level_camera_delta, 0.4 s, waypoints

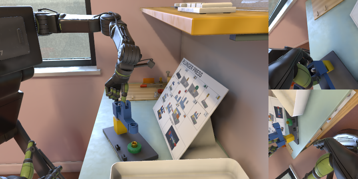R -269 402 497, 6 -17 98, 44 89 13, 96, tips 15 -12 123, 21 106 124, 4 106 125, -13 107 122, -28 104 102. L -70 369 759, -7 95 -30, 46 -24 -86, 24, tips 16 -20 124, 15 -73 125, 6 -45 62, -10 -43 56, -22 -42 51. Base. Camera 504, -1 37 93, 100 3 0

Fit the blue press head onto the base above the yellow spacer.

R500500501499500499500 L500512500499501500485t499475493i504527492m500501501r500500500l500500500 B500500500
